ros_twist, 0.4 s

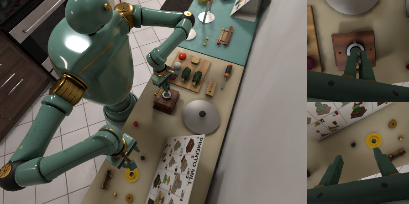R 392 -350 237, 23 -3 -97, -14 -99 0, 62. L 383 49 155, 32 -10 -94, -31 -95 0, 7. Base. Camera 544 -380 940, -23 37 -90, 91 42 -5

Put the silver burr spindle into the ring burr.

right_twist: {linear: {x: 0.000, y: 0.000, z: 0.000}, angular: {x: 0.00, y: 0.00, z: 0.00}}
right_gripper: {position: 0.062}
left_twist: {linear: {x: 0.000, y: -0.001, z: -0.020}, angular: {x: 0.00, y: 0.00, z: 0.00}}
left_gripper: {position: 0.000}
cmd_vel: {linear: {x: 0.000, y: 0.000}, angular: {z: 0.000}}
